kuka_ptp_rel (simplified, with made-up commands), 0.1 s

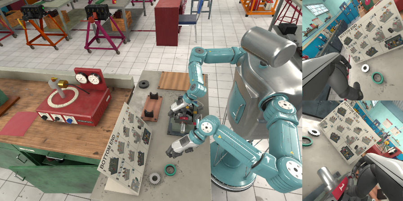R joints 106 -3 -97 88 60 -81 90, 504 103 130, 0 0 -100, 100 9 0, 11, tips 15 27 107, 18 63 108, 6 43 63. L joints 103 74 -81 114 66 -82 58, 508 385 202, 0 0 -100, -95 -31 0, 31, tips 16 -15 108, 16 -79 109, 6 -44 74. Torso joints 286. Base. Camera 561 781 938, 9 -71 -70, -100 -6 -7

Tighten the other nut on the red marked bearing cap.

R: PTP_REL {A1 0.00, A2 -0.06, A3 -0.02, A4 -0.09, A5 0.02, A6 0.02, A7 -0.03}
R: GRIP(15.0)
R: SET_thumb({thumb_x 1.2, thumb_y 1.9, thumb_z 0.2})
R: SET_index({index_x 0.0, index_y 1.1, index_z 0.0})
R: SET_middle({middle_x 0.0, middle_y 0.1, middle_z 4.0})
L: PTP_REL {A1 -0.02, A2 0.02, A3 -0.01, A4 -0.05, A5 0.00, A6 0.05, A7 -0.04}
L: GRIP(31.0)
